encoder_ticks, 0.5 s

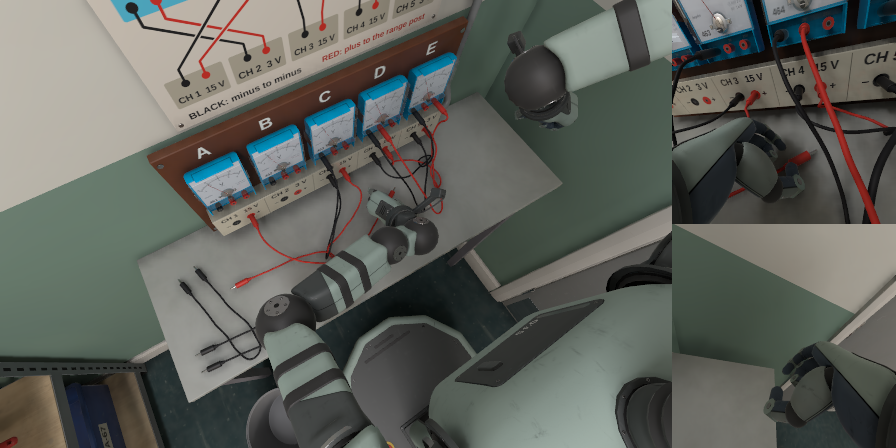R joints 144 23 30 127 82 -22 111, 378 -352 242, 29 -18 -94, -55 -83 -1, 11, tips 14 23 90, 14 57 91, 5 36 62, -8 34 55. L joints 55 6 85 92 17 78 -24, 467 -122 14, 29 -51 -81, -88 -48 -1, 12, tips 14 -22 90, 15 -56 92, 5 -37 62, -8 -33 55. Torso joints 759. Base. Camera 222 179 762, 32 -20 -93, -55 -84 -1
3692,2308,2393,3498,2986,1801,3312,11,14,23,90,14,57,91,5,36,62,-8,34,55,2668,2116,3014,3090,2242,2936,1778,12,14,-22,90,15,-56,92,5,-37,62,-8,-33,55,759,0,0,2048

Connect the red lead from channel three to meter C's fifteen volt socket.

3690,2308,2392,3494,2985,1802,3309,11,13,22,90,14,56,91,5,37,62,-8,34,55,2677,2091,2968,3032,2212,2901,1796,11,14,-22,90,14,-57,91,5,-37,62,-8,-33,55,759,0,0,2048
